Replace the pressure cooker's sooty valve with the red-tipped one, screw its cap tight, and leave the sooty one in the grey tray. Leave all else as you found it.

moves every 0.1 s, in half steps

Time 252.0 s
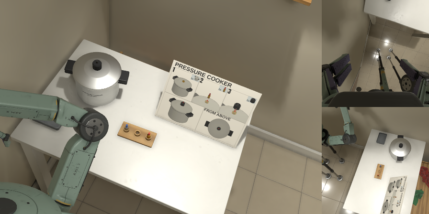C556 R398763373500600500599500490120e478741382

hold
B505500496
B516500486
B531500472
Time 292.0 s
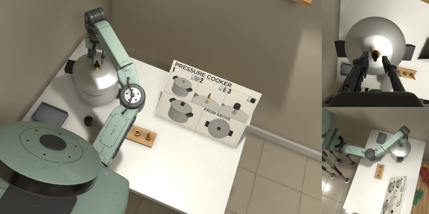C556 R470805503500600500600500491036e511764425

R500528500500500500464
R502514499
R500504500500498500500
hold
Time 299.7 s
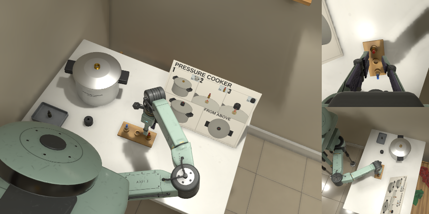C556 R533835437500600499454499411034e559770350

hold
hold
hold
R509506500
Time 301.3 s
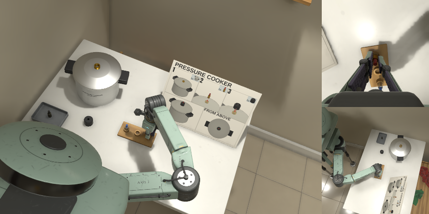C556 R535848437500600500453500412014e560776351

R498444501
R495422507
R485408518
R473406529
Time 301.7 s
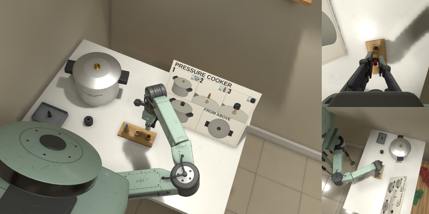C556 R533829439500600500453500412014e558768352

R461414540
R452424549
R445436558
R441446562
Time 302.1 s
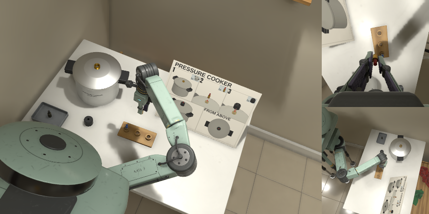C556 R521813451500600500453499412014e554759364

R436448565
R436452565
R433458569
R432466572
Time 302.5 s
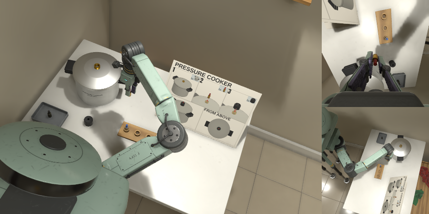C556 R509804464500600499453499412014e546753383

R433472569
R431476570
R429484574
R428492576
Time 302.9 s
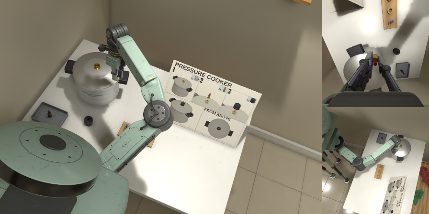C556 R491798482499600499453499412014e534751401

R428498576
R431502573
R431504573
R437506567
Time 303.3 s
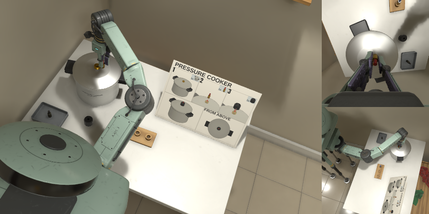C556 R475799497500600499453499412014e517753417

R455506548
R473502529
R490500515
hold
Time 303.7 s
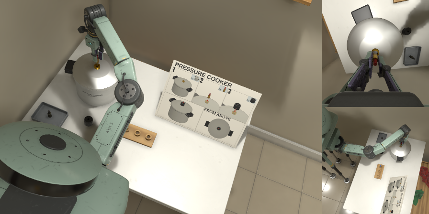C556 R470799503500600499453499412014e508755423

hold
hold
R499512498
R499522498
